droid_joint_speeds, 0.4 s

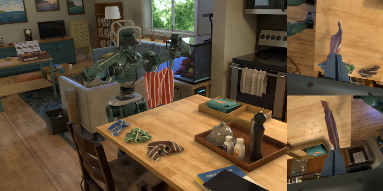R joints 103 48 -68 96 125 -89 -32, 433 -127 349, 0 60 -80, -100 -1 -1, 2. L joints 110 35 -74 91 115 -103 -25, 437 111 341, 1 -26 -97, 100 0 1, 3. Torso joints 458. Base. Camera 1977 -1176 843, -78 53 -33, 57 82 -5

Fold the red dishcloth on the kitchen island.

[-0.04, 0.18, 0.04, 0.37, 0.02, 0.05, 0.14, 0.97, 0.01, 0.08, 0.01, 0.38, 0.05, -0.01, 0.29, 0.97, 0.000, 0.000, 0.000, 0.000]
